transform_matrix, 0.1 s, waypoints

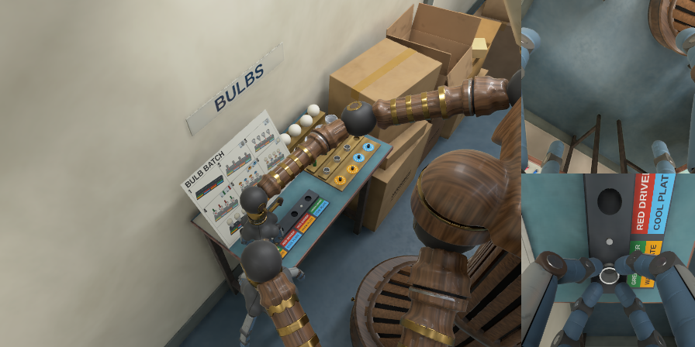R 553 349 38, 0 0 -100, -72 69 0, 29, tips 0 -23 178, 25 0 178, 1 26 178, -23 0 178. L 318 538 261, 0 0 -100, 0 -100 0, 195, tips 0 110 179, 110 0 179, 0 -110 179, -110 0 179. Base. Camera 52 723 1219, 48 -40 -78, -74 -66 -11
right matrix: -0.690 -0.723 0.001 0.553 -0.723 0.690 0.001 0.349 -0.002 -0.001 -1.000 0.038; gripper: 0.029; thumb: 0.000 -0.023 0.178; index: 0.025 0.000 0.178; middle: 0.001 0.026 0.178; ring: -0.023 0.000 0.178
left matrix: 1.000 0.000 -0.002 0.318 0.000 -1.000 -0.002 0.538 -0.002 0.002 -1.000 0.261; gripper: 0.195; thumb: 0.000 0.110 0.179; index: 0.110 0.000 0.179; middle: 0.000 -0.110 0.179; ring: -0.110 0.000 0.179
base: 0.000 0.000 0.000

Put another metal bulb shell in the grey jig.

right matrix: -0.700 -0.715 0.003 0.554 -0.714 0.700 0.003 0.330 -0.004 0.000 -1.000 0.056; gripper: 0.046; thumb: 0.000 -0.033 0.179; index: 0.033 0.000 0.179; middle: 0.001 0.033 0.179; ring: -0.032 0.000 0.179
left matrix: 1.000 0.000 -0.001 0.318 0.000 -1.000 -0.001 0.538 -0.001 0.001 -1.000 0.262
